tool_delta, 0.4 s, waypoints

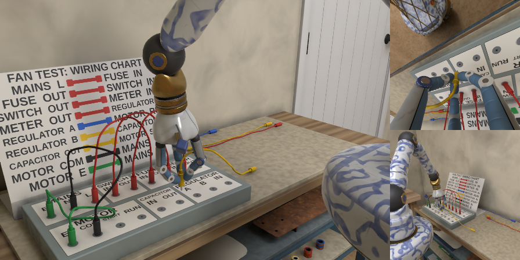R -26 347 702, 11 98 14, -94 6 33, 7, tips 0 -10 145, 12 7 146, -9 4 144. Base. Camera 461, 0 34 94, 100 0 0

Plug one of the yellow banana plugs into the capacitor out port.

R503501515501497499493t499508496i491493495m509495495 B500500500
